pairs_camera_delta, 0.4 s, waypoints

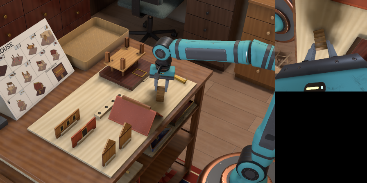R 109 -14 1877, -2 77 64, -99 -10 8, 35. Base. Camera 2116, 2 -76 -64

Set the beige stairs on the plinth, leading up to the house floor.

position x=-4 y=-23 z=-10 rotation rx=+0.1 ry=-1.9 rz=-1.6 grip=-35 | base forward=+0 left=+0 turn_left=+0.0
